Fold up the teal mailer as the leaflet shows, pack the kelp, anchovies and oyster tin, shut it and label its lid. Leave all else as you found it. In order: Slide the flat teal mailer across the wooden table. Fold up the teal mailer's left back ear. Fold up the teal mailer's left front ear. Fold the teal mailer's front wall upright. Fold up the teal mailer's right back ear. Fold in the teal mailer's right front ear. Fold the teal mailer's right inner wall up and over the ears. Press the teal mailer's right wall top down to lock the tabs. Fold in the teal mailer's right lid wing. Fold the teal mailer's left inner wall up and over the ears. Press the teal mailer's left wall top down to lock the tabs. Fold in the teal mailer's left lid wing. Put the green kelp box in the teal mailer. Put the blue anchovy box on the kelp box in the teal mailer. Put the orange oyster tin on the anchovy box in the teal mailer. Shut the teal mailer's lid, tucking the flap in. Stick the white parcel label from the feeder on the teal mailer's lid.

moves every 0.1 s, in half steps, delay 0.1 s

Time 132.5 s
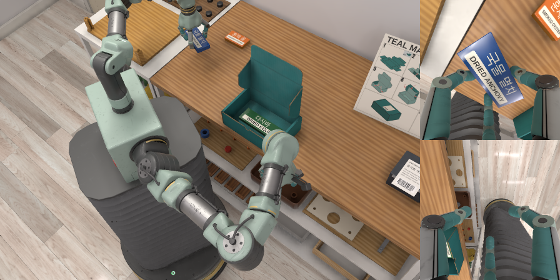C556 R518798400501600500406501467076t500454646i540523646m460523647e488750337 L447805576499600500589501546062t500548647i529480646m472480646e379755594

L522502352500474500500
L522502352498474498500
L520504351498474498500i498510498e613486485
L520504353498474500500
L522504354498474500500
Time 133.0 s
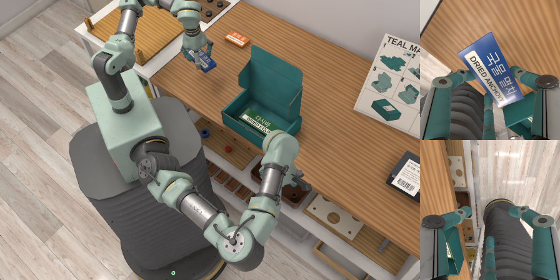C556 R518798400501600500406501467076t500454646i540523646m460523647e488750337 L452806547500600500580500560062t500548647i529480646m472480646e396753593

L522502354498474500500m502511498
L524504354498476500500
L526504354498478500500
L534506356
L541508359498490500500
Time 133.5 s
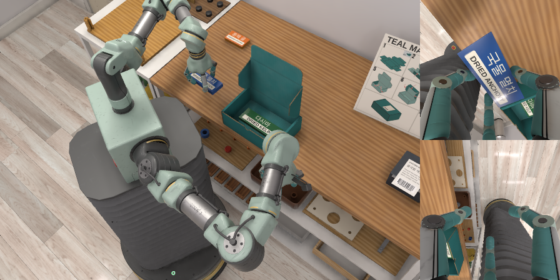C556 R518799400501600500406501467076t500454646i540523646m460523647e488750337 L457807519500600500570500572062t500548647i529480645m472480646e425752584

L554508368
L565508376
L581506387i499510499m501511498
L593504396
L601502407
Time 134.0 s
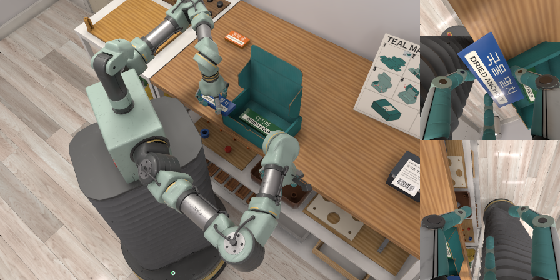C556 R518799400501600500406501467076t500454646i540523646m460523647e488750337 L469809493499600500568500574062t500548647i529481646m472481646e451753564

L603502418
L603500438
L600500458
L595504484i494506498m507507498
L589508501
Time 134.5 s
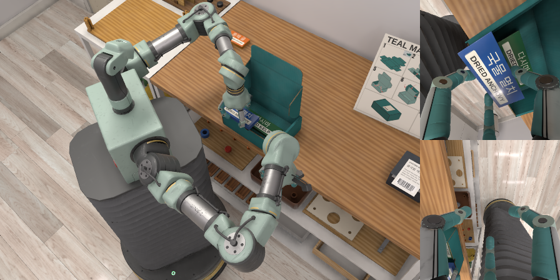C556 R518799400501600501406501467076t500454646i540523646m460523647e488750337 L490810480499600500568501574062t500549647i529481646m472481645e464752546

L580520517
L568534525
L548552524
L529564518
L512566510i495508498m505509498
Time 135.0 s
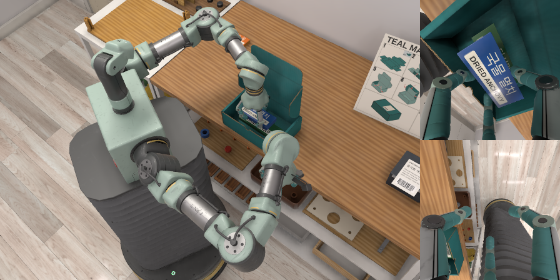C556 R518799400501600501406501467076t500454646i540523646m460523647e488750337 L504816482499600500568501574062t500548647i528479646m473479646e466754542

L505562507
L499550504
L498538502
L498522502
hold
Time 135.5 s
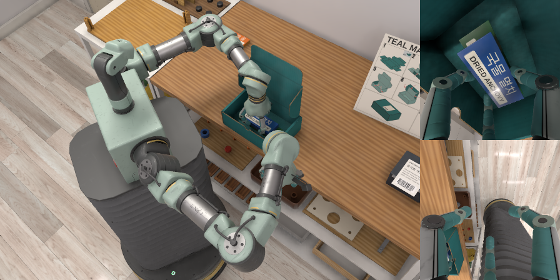C556 R518799400501600501406501467076t500454646i540523646m460523647e488750337 L506827483500600500568500574062t500548647i528479646m473479646e467762542

Li495509498m505510498
hold
L496498501
hold
Lt500489498i496506498m505506498
Lt500496500i499502500m501503500
Lt500501500i501500500m499500500
Lt500502500i502499500m498499500
Lt500503500i503499500m497499500
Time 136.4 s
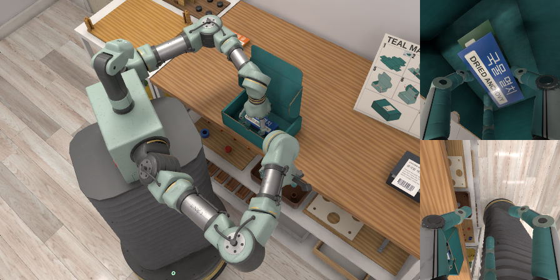C556 R518799400501600501406501467076t500454646i540523646m460523647e488750337 L506829483500600500568500574064t500550647i529479646m472479646e467763542

Lt500503500i504498500m496498500
Lt500507500i513495501m486495501
Lt500504500i512496501m487496501
Lt500499500
Lt500495500i504500500m495500500
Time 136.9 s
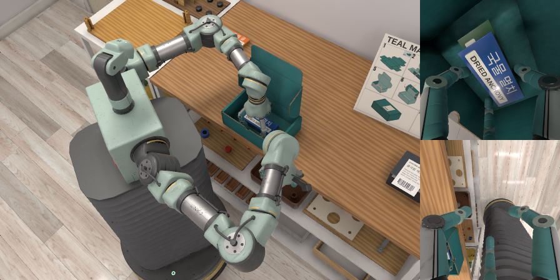C556 R518799400501600501406501467076t500454646i540523646m460523647e488750337 L506829483500600500568500574086t500556647i541474647m459474647e467763542

Li502500500
hold
Li501500500
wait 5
L497498504
hold
hold
L496498501
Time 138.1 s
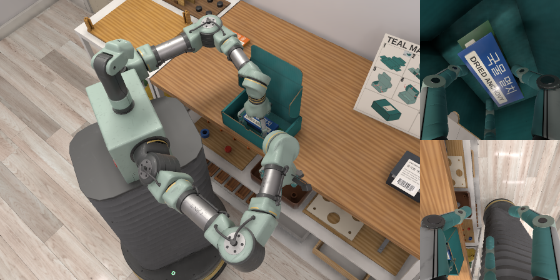C556 R518799400501600501406501467076t500454646i540523646m460523647e488750337 L506829484500600500568500574085t500552647i544475647m456475647e467763543

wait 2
L494462499
L491428496
L480404490
L465404483
L437424480
